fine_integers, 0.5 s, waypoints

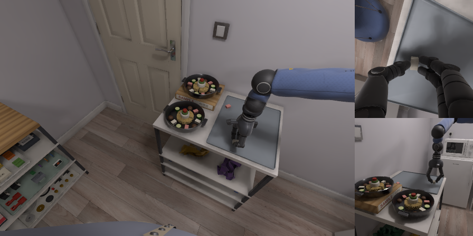R 665 -120 47, 0 0 -100, 98 18 0, 17, tips 0 -19 176, 15 21 178, -15 20 178. Camera 132 20 738, 63 22 -75, 32 -95 -1
66455,-12022,4720,-20156,-24095,27,1732,0,-1915,17584,1517,2107,17763,-1517,2028,17785

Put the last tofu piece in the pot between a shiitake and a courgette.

71672,-1623,8477,-12983,-28652,44,200,0,-1641,17485,1517,1887,17669,-1517,1738,17699
